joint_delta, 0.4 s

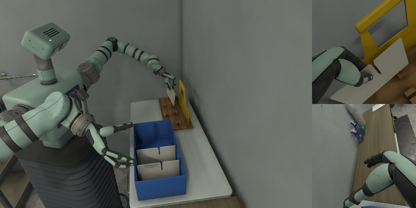R joints 77 91 -44 126 -147 90 -35, 536 -281 367, 83 49 -28, 32 -82 -49, 81, tips 13 -10 103, 18 89 104, 3 90 105. L joints 100 112 -116 104 -101 33 -147, 451 523 117, 7 -19 -98, -93 -37 1, 0, tips 13 -32 104, 17 -44 105, 4 -43 106. Torso joints 252. Base. Camera 736 -641 715, -28 82 -51, 96 28 -7

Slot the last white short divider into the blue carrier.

R499501500500500499500500t500500500i500500500m500500500 L533531577551454630496500t501487495i500508497m500506497 B500500500
